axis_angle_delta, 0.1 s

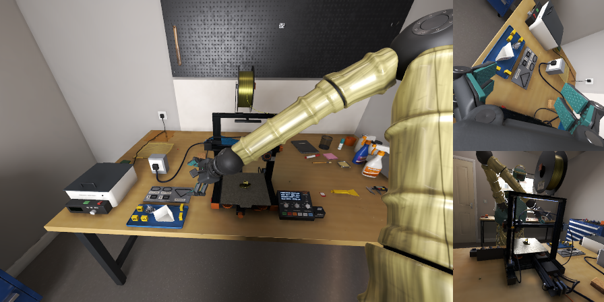R 664 -61 254, 57 51 -65, 81 -20 55, 112. Base. Camera 136 -30 698, 81 -28 -52, -32 -95 0

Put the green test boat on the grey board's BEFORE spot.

position: 2.3 -3.4 0.4; rotation: 0.36 0.25 -0.90 21.2
base: 0.0 0.0 0.0
